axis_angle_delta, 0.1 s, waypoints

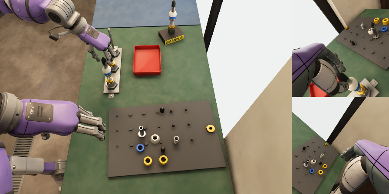R 417 -46 381, 0 0 -100, 100 0 0, 96, tips 15 -12 123, 21 106 124, 4 106 125, -13 107 122. L 467 317 188, 0 0 -100, -91 42 0, 24, tips 16 -28 124, 24 -66 126, 6 -67 125, -10 -41 62. Base. Camera 560 -245 806, 6 51 -86, 98 -17 -4

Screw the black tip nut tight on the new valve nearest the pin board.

right position: 0.0 0.0 0.0; rotation: -0.50 0.82 -0.28 0.1
left position: 0.1 -0.1 0.0; rotation: -0.18 0.02 -0.98 0.8; gripper: 0.8; thumb: -0.1 -0.8 0.0; index: 0.0 1.0 0.0; middle: 0.0 0.8 0.0; ring: 0.0 0.1 0.4
base: 0.0 0.0 0.0
